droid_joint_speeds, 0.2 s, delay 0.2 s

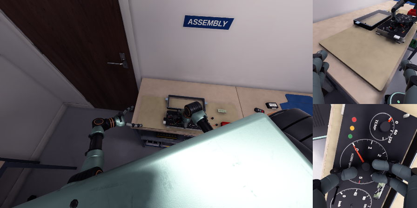R joints -17 14 104 14 -76 10, 358 -296 43, 16 3 -99, 98 -13 16, 22, tips 0 -21 129, 12 19 131, -12 18 130. L joints 11 -4 57 66 -71 -16, 478 -5 78, 15 -89 -42, -99 -16 0, 126, tips 0 75 145, 12 -74 147, -12 -74 147. Torso joints 933. Base. Head -20 60. Camera 115 -24 828, 47 -17 -87, -34 -94 0

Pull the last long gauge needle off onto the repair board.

[0.01, -0.01, -0.03, -0.01, 0.00, -0.01, 0.82, 0.000, 0.000, 0.000, 0.000, 0.000, 0.000, 0.000, 0.000, 0.000, -0.03, -0.01, 0.05, -0.01, 0.00, 0.01, 0.00, 0.000, 0.000, 0.000, 0.000, 0.000, 0.000, 0.000, 0.000, 0.000, 0.000, 0.000, 0.000, 0.00, 0.00, 0.00]
